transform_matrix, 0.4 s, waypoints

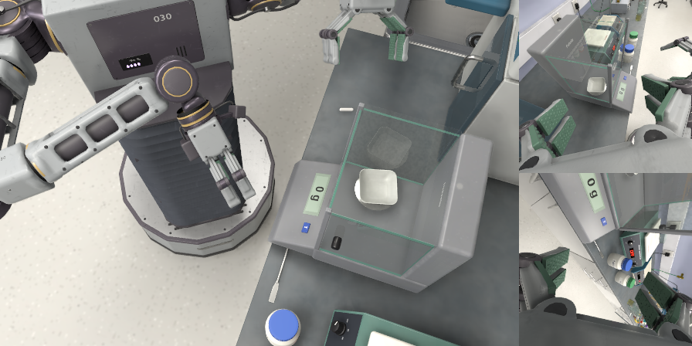R 467 99 185, 67 25 -70, 71 5 70, 112. L 348 370 318, 73 -18 -66, -10 -98 16, 112. Camera 815 69 1021, -40 9 -91, 26 97 -2
right matrix: -0.210 0.710 0.672 0.467 0.967 0.050 0.249 0.099 0.143 0.702 -0.697 0.185; gripper: 0.112
left matrix: 0.679 -0.100 0.727 0.348 0.048 -0.983 -0.180 0.370 0.732 0.157 -0.663 0.318; gripper: 0.112

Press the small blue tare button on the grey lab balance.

done
